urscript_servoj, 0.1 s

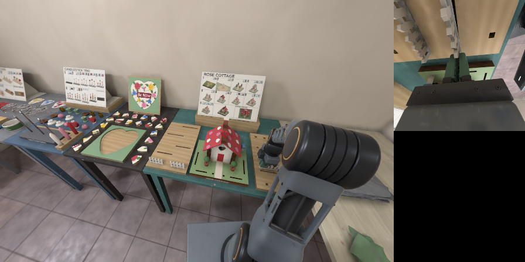R joints 30 16 117 0 47 71, 402 -194 60, 0 0 -100, -98 19 0, 6. Torso joints 414. Base. Camera 24 163 630, 75 -3 -66, -4 -100 0
servoj([0.5161, 0.2755, 2.0393, 0.0029, 0.8231, 1.2405])
rq_move(240)
set_torso([0.414])
set_base([0.000, 0.000, 0.0000])

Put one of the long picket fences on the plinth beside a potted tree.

servoj([0.4911, 0.2456, 2.0714, 0.0037, 0.8215, 1.0556])
rq_move(255)
